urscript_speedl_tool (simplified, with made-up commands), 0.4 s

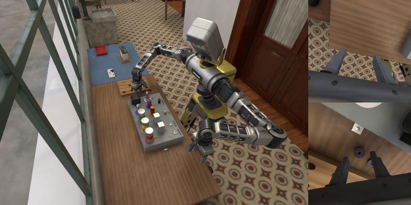R -145 970 1142, 0 100 0, -51 0 -86, 46. L 206 813 480, 0 100 0, -33 0 95, 60. Base. Camera 1020, -1 69 73, 100 2 0

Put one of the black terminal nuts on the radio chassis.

right: speedl(in_tool([0.001, 0.001, 0.071, 0.00, 0.00, -0.52]), a=5)
right: rq_move(149)
left: speedl(in_tool([0.000, 0.000, 0.000, 0.00, 0.00, 0.00]), a=5)
left: rq_move(116)
set_base([0.000, 0.000, 0.000])
